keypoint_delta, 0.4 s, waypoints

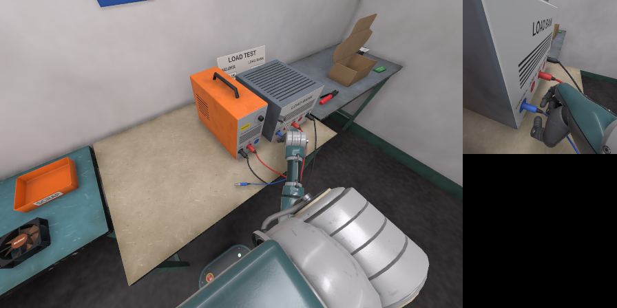R 268 628 543, -29 87 40, 81 0 58, 10, tips 18 29 107, 18 65 107, 7 43 73, -10 40 64, -21 39 58. Base. Head -32 55. Camera 678, 0 82 58, 100 0 0

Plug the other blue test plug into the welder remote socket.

R501492497495500498503500503t500498499i500501500m500500501r500500502l500500501 B500500500
